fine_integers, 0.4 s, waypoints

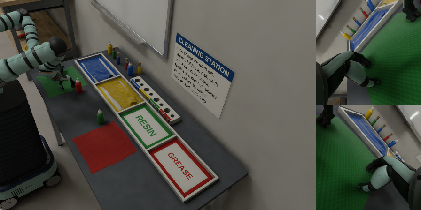R 441 -95 9, 1 1 -100, 100 -2 1, 44, tips 12 11 104, 18 67 106, 3 68 105. L 444 85 9, 2 0 -100, -100 1 -2, 44, tips 12 -11 104, 18 -68 106, 3 -68 105. Base. Camera 95 -1402 1066, 47 56 -68, 80 -60 7
44093,-9484,873,22382,21976,256,4366,1207,1107,10444,1784,6715,10564,320,6751,10525,44376,8451,878,-22030,22215,-163,4444,1214,-1067,10432,1764,-6769,10551,318,-6774,10505,0,0,0

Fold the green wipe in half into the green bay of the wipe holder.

44099,-9530,605,22375,21961,227,4360,1244,1107,10450,1781,6735,10566,324,6731,10525,44445,8443,609,-22024,22216,-168,4410,1232,-1058,10433,1760,-6763,10477,324,-6725,10501,-3,0,0
